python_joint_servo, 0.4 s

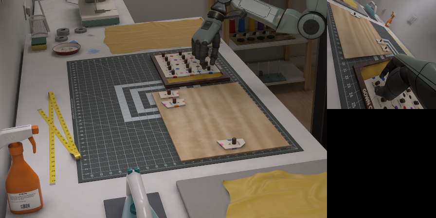R joints 64 1 110 34 -94 -60, 368 -312 45, 0 0 -100, 100 6 0, 14, tips 19 33 148, 21 81 150, 8 52 89, -13 48 80. Torso joints 779. Base. Camera 1790 1010 795, -60 -67 -44, -73 68 -5
arm.servo_j([1.114, 0.017, 1.920, 0.589, -1.636, -1.039])
arm.gripper.move(0.014)
arm.move_thumb(0.019, 0.033, 0.148)
arm.move_index(0.021, 0.081, 0.150)
arm.move_middle(0.008, 0.052, 0.089)
arm.move_ring(-0.013, 0.048, 0.080)
torso.move(0.779)
base.move(0.000, 0.000, 0.000)

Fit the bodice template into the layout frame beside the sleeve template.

arm.servo_j([1.040, 0.064, 1.943, 0.576, -1.668, -0.963])
arm.move_thumb(0.020, 0.033, 0.148)
arm.move_index(0.020, 0.080, 0.150)
